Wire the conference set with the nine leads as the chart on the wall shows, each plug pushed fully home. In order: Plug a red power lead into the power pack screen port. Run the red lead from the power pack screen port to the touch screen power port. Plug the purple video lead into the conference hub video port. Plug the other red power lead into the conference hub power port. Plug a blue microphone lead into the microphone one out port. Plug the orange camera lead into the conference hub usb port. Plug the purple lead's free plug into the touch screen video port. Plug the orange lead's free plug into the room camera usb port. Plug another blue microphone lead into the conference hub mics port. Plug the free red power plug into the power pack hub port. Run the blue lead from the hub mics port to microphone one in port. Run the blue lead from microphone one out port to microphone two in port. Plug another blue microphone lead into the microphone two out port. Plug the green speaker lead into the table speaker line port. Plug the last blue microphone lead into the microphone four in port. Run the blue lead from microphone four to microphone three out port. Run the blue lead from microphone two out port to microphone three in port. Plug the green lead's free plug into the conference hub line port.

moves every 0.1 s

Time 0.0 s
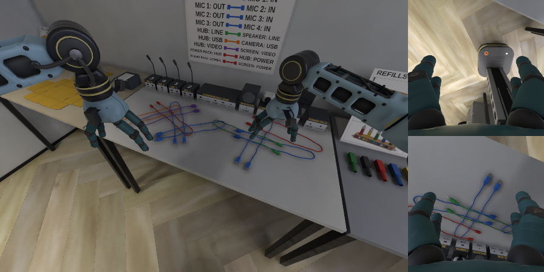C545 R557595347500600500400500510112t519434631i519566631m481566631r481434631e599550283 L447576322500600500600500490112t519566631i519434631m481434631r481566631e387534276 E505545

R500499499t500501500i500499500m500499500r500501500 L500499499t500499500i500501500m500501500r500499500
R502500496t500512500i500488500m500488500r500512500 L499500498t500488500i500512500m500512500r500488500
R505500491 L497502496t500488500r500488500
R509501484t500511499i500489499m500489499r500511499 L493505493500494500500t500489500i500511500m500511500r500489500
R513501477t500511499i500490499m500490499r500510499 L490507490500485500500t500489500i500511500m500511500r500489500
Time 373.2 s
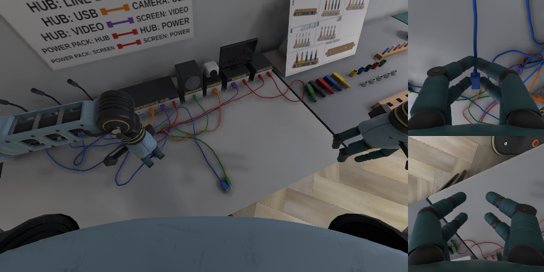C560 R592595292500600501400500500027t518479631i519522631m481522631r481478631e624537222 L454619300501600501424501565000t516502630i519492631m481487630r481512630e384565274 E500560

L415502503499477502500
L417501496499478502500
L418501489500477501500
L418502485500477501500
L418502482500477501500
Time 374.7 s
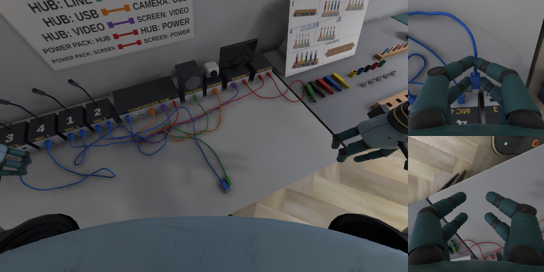C560 R593595292500600501400500500027t518479631i519522631m481522631r481478631e625537222 L350627294501600500405501469000t516502630i519492630m481487630r481512630e373541226 E500560

L461523523500488502500
L474519519500493502500
L487512512
hold
hold
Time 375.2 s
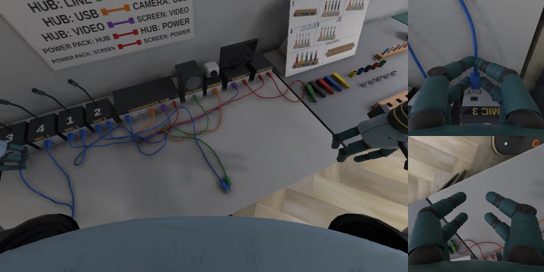C560 R593595292500600501400500500027t518479631i519522631m481522631r481478631e625537222 L340633299500600500408500461000t516502630i519492630m481487630r481512630e372548237 E500560

hold
hold
hold
hold
L502499500
hold
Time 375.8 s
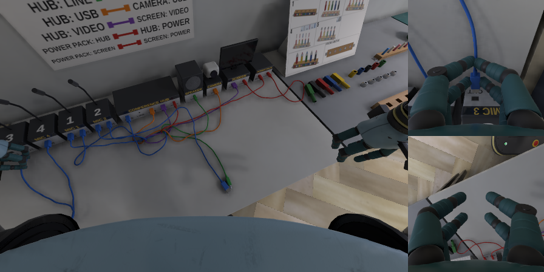C560 R593595292500600501400500500027t518479631i519522631m481522631r481478631e625537222 L341633300500600500408500461000t516502630i519492630m481487630r481512630e372548237 E500560

L502499500
hold
hold
L500500500502500501500
L499500502504501502500
L498499503506502502500
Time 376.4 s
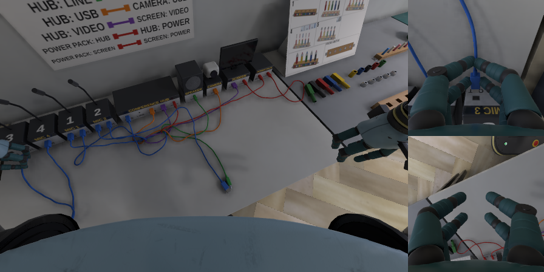C560 R593595292500600501400500500027t518479631i519522631m481522631r481478631e625537222 L341634300499600502408499461000t516502630i519492630m481487630r481512630e372547236 E500560

L498499504506502502500
L498499504505502502500
L498500504
L497500505
L498499505
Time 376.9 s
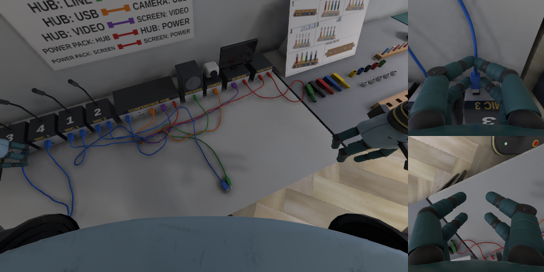C560 R593595292500600501400500500027t518479631i519522631m481522631r481478631e625537222 L339634303497600508407500463000t516502630i519492630m481487630r481512630e372547236 E500560

L498499505
L498499505
L498499506
L498499507
L497500507
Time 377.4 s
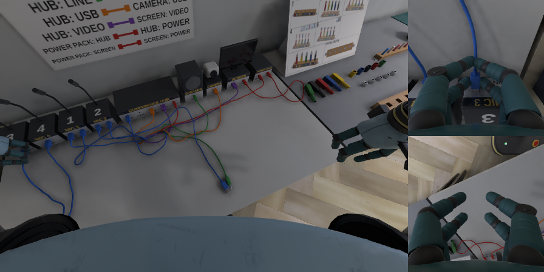C560 R592595292500600501400500500027t518479631i519522631m481522631r481478631e624537223 L338633305497600508407500463000t516502630i519492630m481487630r481512630e372548238 E500560

L497500507
L497500508
L497500510
L497500510
hold
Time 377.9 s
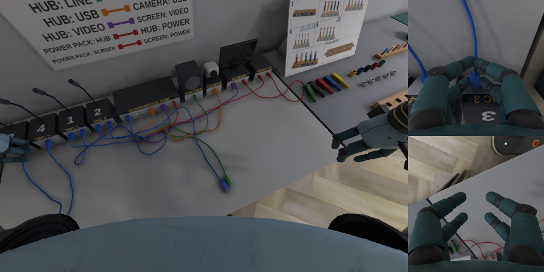C560 R592595292500600501400500500027t518479631i519522631m481522631r481478631e624537223 L337633307497600507407500463000t516502630i519492630m481487630r481512630e372550241 E500560

hold
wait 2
L499501505t502470477i500543462r500457464
Lt502480486i500533475m500534477r500466476
Lt501501497i500509494m500512494r500488494
L499501505t501517501i500489500m500494500r500507500
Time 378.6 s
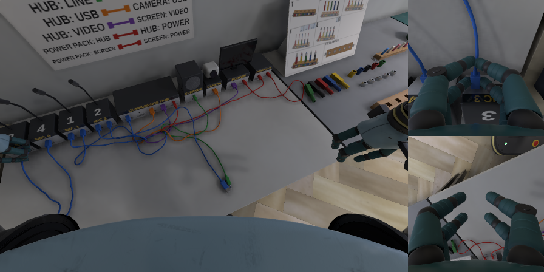C560 R592595292500600501400500500027t518479631i519522631m481522631r481478631e624537223 L337633307496600507407499463000t517505629i519492630m481486630r481513631e372549241 E500560

Lt501519502i500485501m500491501r500510501
L499499503500500500500t502518502i500485501m500491501r500510501
L501489498496500498500t501507501i500492501m500495501
L503476492493500497500t501501500i500498500
L509464483493500497500t500498500i500501500
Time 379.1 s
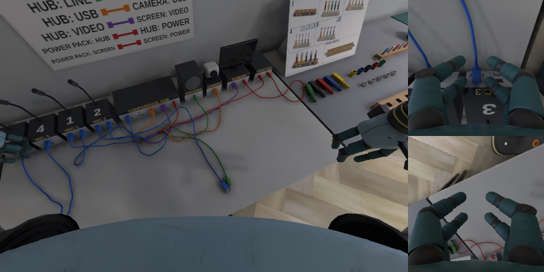C560 R593595292500600501400500500027t518479631i519522631m481522631r481478631e625537222 L338629306499600503407500463030t518523631i519477631m481478631r481523631e372549241 E500560

L518458473496503498500r500500499
L537461470498514499500m500501500r500499500e503481456
L558469474499527499500r500498500
L574482483499537499500
L582492491499542499500
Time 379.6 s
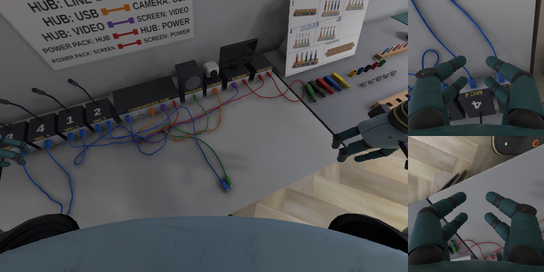C560 R593595292500600501400500500027t518479631i519522631m481522631r481478631e625537223 L358616297499600501400499494027t518522631i519478631m481479631r481522631e373542225 E500560

L585498497499544499500
L585500500499544499500
L585500501499544499500
L585500502499544499500e495510516
L586500503500544498500
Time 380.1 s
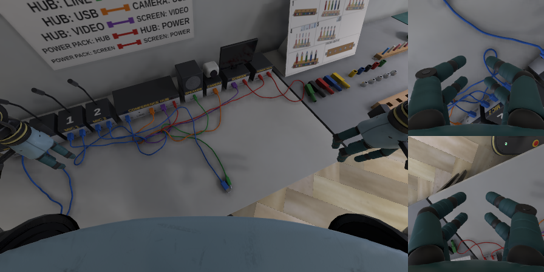C560 R592595292500600501400500500027t518479631i519522631m481522631r481478631e624537223 L394615298499600500417499555027t518522631i519478631m481479631r481521631e373541225 E500560

L586500505500544498500
L585500506500544498500
L585500506500544499500
L585500506500544499500
L585499505500544499500
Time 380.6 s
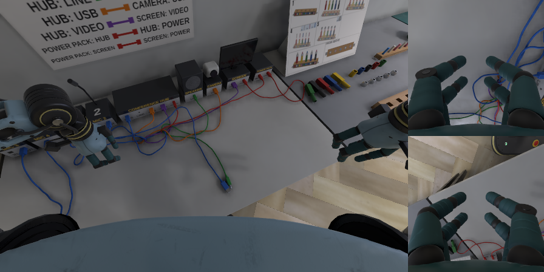C560 R592595292500600501400500500027t518479631i519522631m481522631r481478631e624537222 L430615300500600500468500595027t518522631i519478631m481479631r481521631e372551247 E500560

L584499501500543499500e527533578
L584499496500543499500e536529577
L583500492500543499500
L583500490500543499500
L583500490500543499500
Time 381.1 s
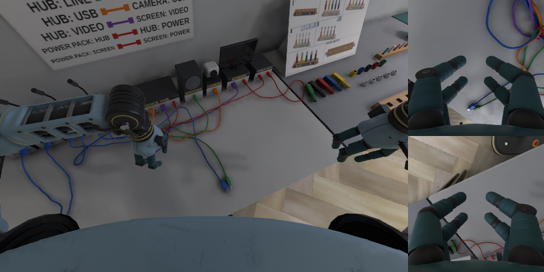C560 R592595292500600501400500500027t518479631i519522631m481522631r481478631e624537222 L466616299500600499531501595027t518522631i519478631m481479631r481521631e389565280 E500560

L584501491500543499500
L583506491500543499500
L580512492500543499500
L572519493500539498500
L561524494501534498500
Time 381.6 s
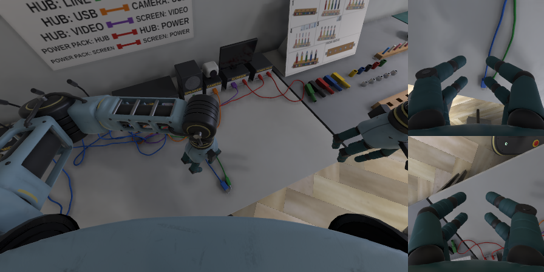C560 R592595292500600501400500500027t518479631i519522631m481522631r481478631e624537222 L500620295499600499581502559027t518522631i519478631m481479631r481521631e422571300 E500560

L545525495501523498500
L530522495501512498500
L516514497
hold
L501502500500500499500
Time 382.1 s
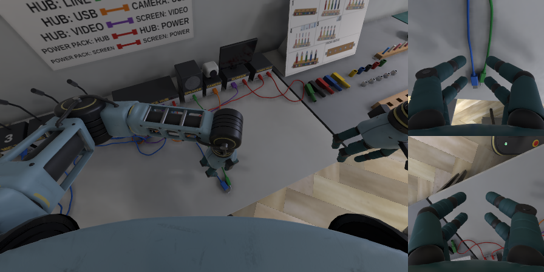C560 R592595292500600501400500500027t518479631i519522631m481522631r481478631e624537222 L511627294500600499589500545027t518522631i519478631m481479631r481521631e435573301 E500560

L499501500
hold
L498501500t500498500i500501500m500501500r500499500
L495503501501497500500t500493498i500510497m500510497r500490497
L491508503501494500500t500497500i500504500m500503500r500497500
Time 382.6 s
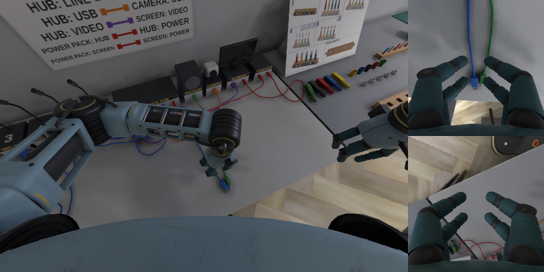C560 R592595292500600501400500500027t518479631i519522631m481522631r481478631e624537222 L510628295500600500588500547019t518518630i519483630m481483630r481517630e434574301 E500560

L489516504501493500500t500492497i500513496m500512496r500487496
L489523505501493500500t500500501i500500501m500499501r500500501
L491526504501495500500t500502501i500497501m500497501r500503501
L494525502500497499500i500494502r500506502
L496518500m500497501
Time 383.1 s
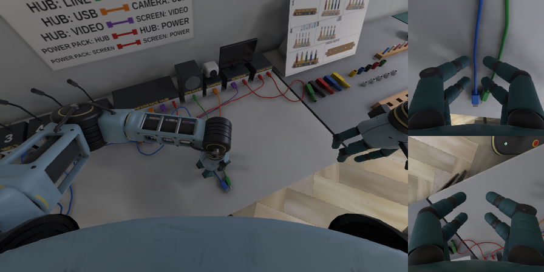C560 R592595292500600501400500500027t518479631i519522631m481522631r481478631e624537222 L507638296500600500585500553018t518518631i519483631m481483630r481517631e431577299 E500560

L498510500500499500500t500506500i500493501m500493501r500507501
L502504499i500494500r500506500
L506501498
L509501497i500497500r500503500
L511501496r500502500
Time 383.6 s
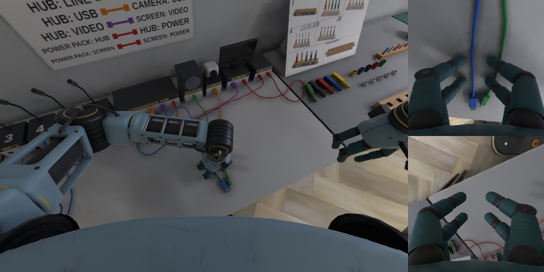C560 R592595292500600501400500500027t518479631i519522631m481522631r481478631e624537222 L509639296500600500584500554030t518523631i519477631m481477631r481522631e432578299 E500560

L510501493
L508501489
L506501484
L504501480
L503501479
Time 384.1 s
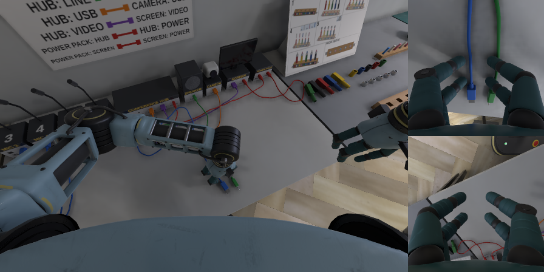C560 R592595292500600501400500500027t518479631i519522631m481522631r481478631e624537222 L512639291500600500584500554030t518523631i519477631m481477631r481523631e436579299 E500560

L503500480
L504500484
L504501488t500496500i500505500m500504500r500496500
L502501492
Lt500495500m500505500r500496500
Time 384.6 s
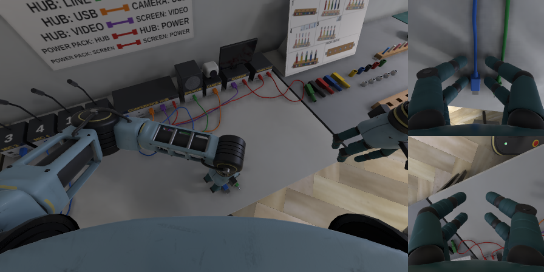C560 R592595292500600501400500500027t518479631i519522631m481522631r481478631e624537222 L514639286500600500584500554023t518520631i519481631m481481631r481520631e438581298 E500560

Lt500496500i500505500m500504500r500496500
Lt500496500m500504500r500496500
Lt500496500i500504500m500504500r500496500
Lt500496500i500504500m500504500r500496500
Lt500496500i500504500m500504500r500496500
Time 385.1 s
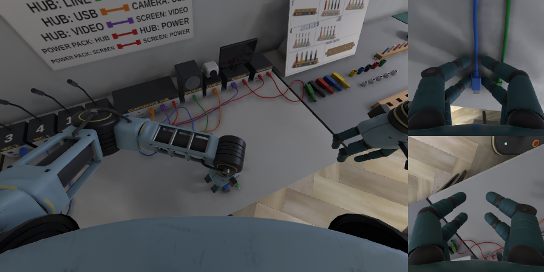C560 R592595292500600501400500500027t518479631i519522631m481522631r481478631e624537222 L514639286500600500584500554013t518515631i519485631m481485631r481516631e438581298 E500560

Lt500496500i500504500m500504500r500496500
Lt500496500i500504500m500499500r500501500
Lt500496500i500504500m500499500
Lt500496500i500504500
Lt500496500i500504500
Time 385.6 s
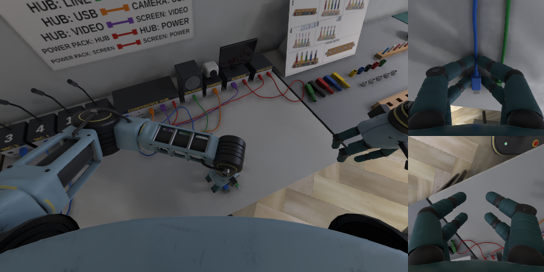C560 R592595292500600501400500500027t518479631i519522631m481522631r481478631e624537222 L514639286500600500584500554002t518509631i519490631m481485631r481516631e438581298 E500560

Lt500495500i500505500
L499501499t500494500
Lt500496499i500501499
Lt500486493i500521489m500520492r500480492
Lt500474483i500538473m500537477r500463478
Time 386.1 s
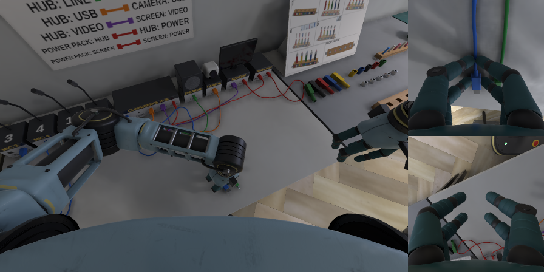C560 R592595292500600501400500500027t518479631i519522631m481522631r481478631e624537222 L514639286500600501584500554000t518507632i519491632m481487631r481514630e438581298 E500560

Lt500466474i500547458m500545463r500455464
hold
Lt500467475
Lt500470477i500542461r500457465
hold
L499499499
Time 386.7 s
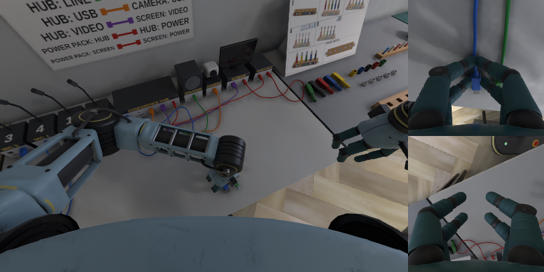C560 R592595292500600501400500500027t518479631i519522631m481522631r481478631e624537222 L514639286500600500584500554000t518504630i519494630m481488630r481513630e438581298 E500560

L499496499
L499491499
L499485499
L499480499
L499477500
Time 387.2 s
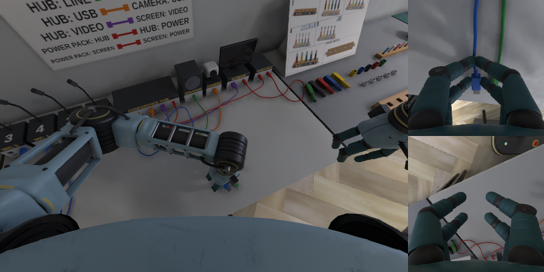C560 R592595292500600501400500500027t518479631i519522631m481522631r481478631e624537222 L514634285500600500584500554000t518504630i519494630m481488630r481513630e438579299 E500560

L499479499
L500484499
L499491499
hold
hold
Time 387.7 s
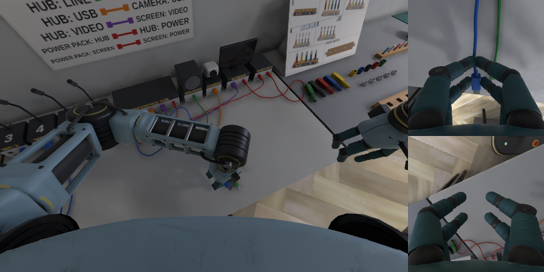C560 R592595292500600501400500500027t518479631i519522631m481522631r481478631e624537222 L514629286500600500584500554000t518504630i519494630m481488630r481513630e439577300 E500560

L499499499
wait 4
L498500499
hold
hold
hold
L497489501500495499500
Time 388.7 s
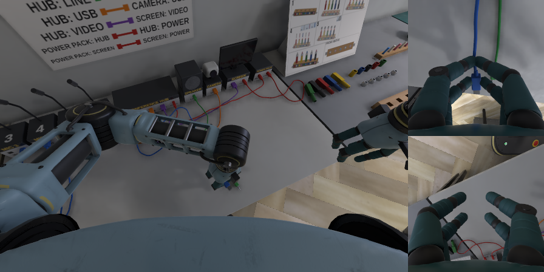C560 R592595292500600501400500500027t518479631i519522631m481522631r481478631e624537222 L513629285500600500584500554000t518504630i519494630m481488630r481513630e438577300 E500560

L493479504500490499500
L479472507500482500500
L461473508500476500500
L442480509500470500500
L429488511500466500500
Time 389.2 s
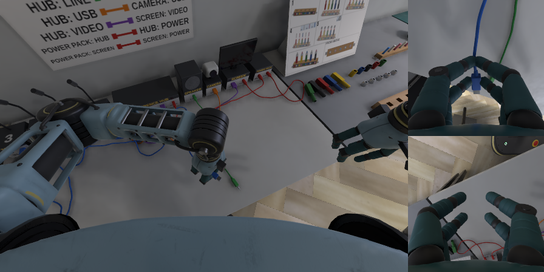C560 R592595292499600501400499500027t518479631i519522631m481522631r481478631e624537222 L499619289502600501563499578000t518504630i519494630m481488630r481513630e427574300 E500560

L422496513500464501500
L420500514499464501500
L420501515499464502500
L420502516499465501500
L420502517500465501500
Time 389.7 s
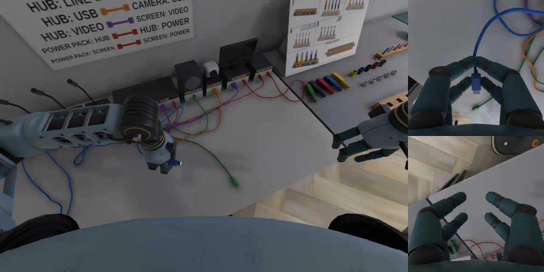C560 R592595292499600501400499500027t518479631i519522631m481522631r481478631e624537222 L466618296502600500515499599000t518504630i519494630m481488630r481513630e394570283 E500560

L420502516500466501500
L420502512500466501500
L419502506500467501500
L419502497500467501500
L420501489500467502500
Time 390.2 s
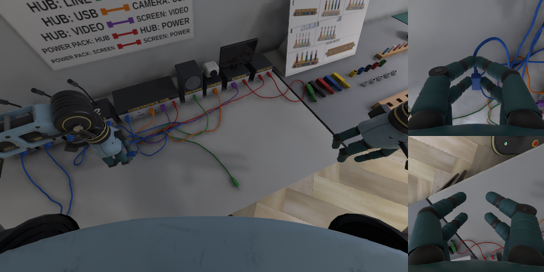C560 R592595292500600501400500500027t518479631i519522631m481522631r481478631e624537222 L432620300501600501465500594000t518504630i519494630m481488630r481513630e374556254 E500560

L422501482500466501500
L423501478500466501500e499460431
L423501477500465501500
L423501477500465501500
L422502479499464501500
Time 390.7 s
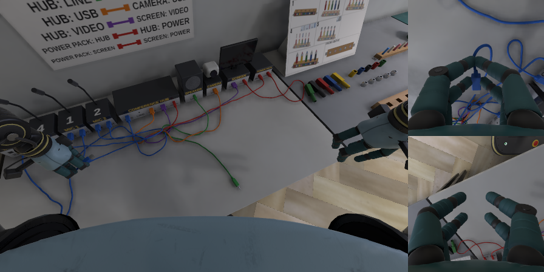C560 R592595292500600501400500500027t518479631i519522631m481522631r481478631e624537223 L399620291500600501423500564000t518504630i519494630m481488630r481513630e373539226 E500560

L421502481499464501500
L421502484500464501500
L421502487500464501500e505495486
L421502490500464501500e501502495
L421504494500463501500e496509507
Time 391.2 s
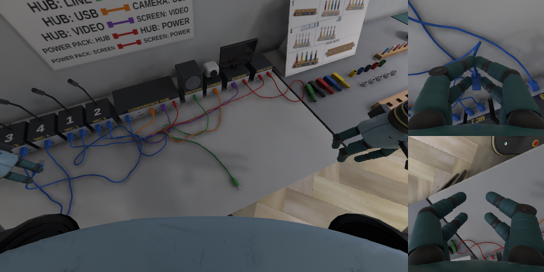C560 R592595292500600501400500500027t518479631i519522631m481522631r481478631e624537223 L364621285500600500401500515000t518504630i519494630m481488630r481513630e377535216 E500560

L422509502500463501500
L426516510500464501500
L435522519500467501500
L447525524500472501500
L463523524500481502500
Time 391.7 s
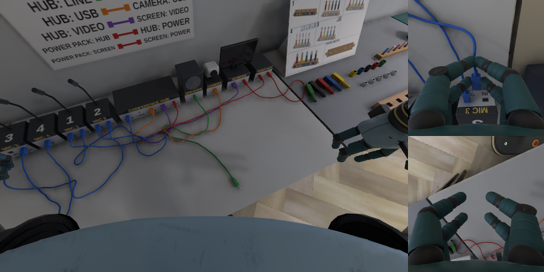C560 R593595292500600501400500500027t518479631i519522631m481522631r481478631e625537222 L336629291501600500406501467000t518504630i519494630m481488630r481513630e373543229 E500560

L476519520500490502500
L488512512
hold
L500502502500500501500
L501500501
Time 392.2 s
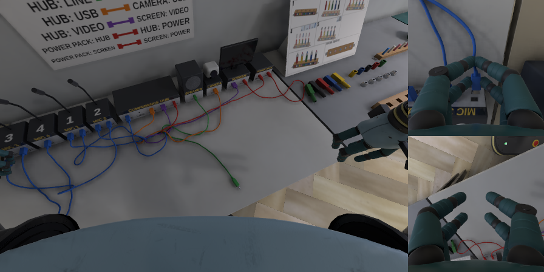C560 R593595292500600501400500500027t518479631i519522631m481522631r481478631e625537222 L331633295500600500408500461000t518504630i519494631m481488630r481513630e372548238 E500560

hold
Li500543460
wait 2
L502499499
L502499500
hold
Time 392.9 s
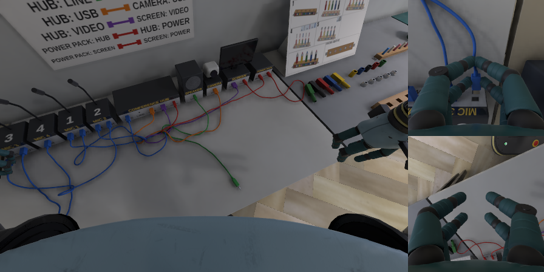C560 R593595292500600501400500500027t518479631i519522631m481522631r481478631e625537222 L331633295500600500408500461000t518504630i519494631m481488630r481513630e372548238 E500560

hold
hold
hold
hold
hold
hold
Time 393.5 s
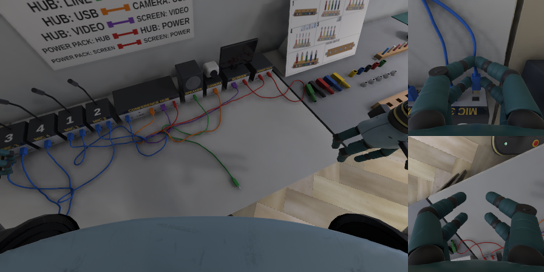C560 R593595292500600501400500500027t518479631i519522631m481522631r481478631e625537222 L331633295500600500408500461000t518504630i519494631m481488630r481513630e372548238 E500560

L500499500501501501500
L499500502503503501500
L498500503503503502500
L498500504503503501500
L498499505503502501500
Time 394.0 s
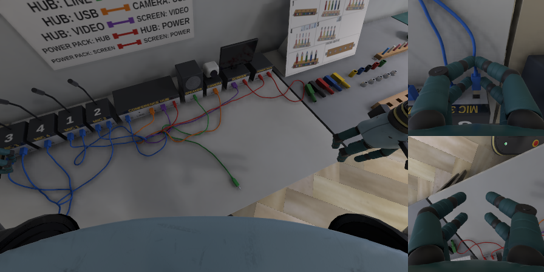C560 R593595292500600501400500500027t518479631i519522631m481522631r481478631e625537222 L330633297498600503407499464000t518504630i519494631m481488630r481513630e372548238 E500560

L498499505
L498499505
L498499505
L499499505
L498499505
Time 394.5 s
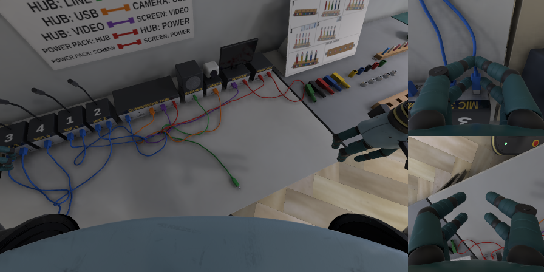C560 R593595292500600501400500500027t518479631i519522631m481522631r481478631e625537222 L329633299498600504406500465000t518504630i519494631m481488630r481513630e372549239 E500560

L498499505
L498500506
L497500507
L497500508
L497499509
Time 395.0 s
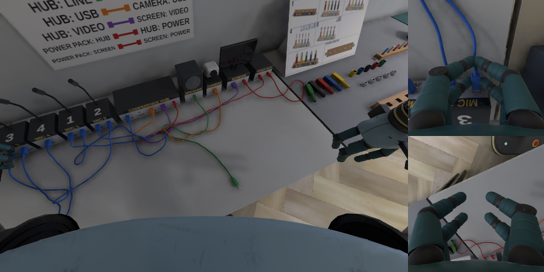C560 R592595292500600501400500500027t518479631i519522631m481522631r481478631e624537223 L328633301498600504406500465000t518504630i519494631m481488630r481513630e372550242 E500560

L496500510
L496501510
hold
hold
hold
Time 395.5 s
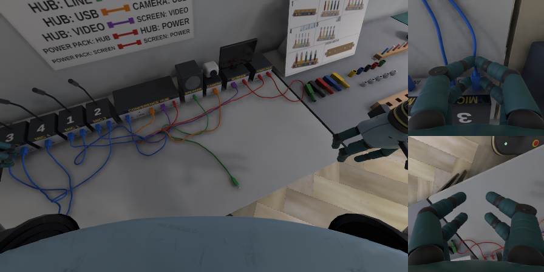C560 R592595293500600501400500500027t518479631i519522631m481522631r481478631e624537223 L328633303498600504406500465000t518504630i519494631m481488630r481513630e372551244 E500560

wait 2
L498501505t500475482i500539467m500540470r500461471
Lt500492494i500519487m500522488r500478488
L499501504t500512501i500493499m500499499r500501499
Lt500517502i500485501m500491501r500509501
Lt500518502i500482502m500490501r500509501
L499499503500500500500t500509501i500482502m500491501r500508501
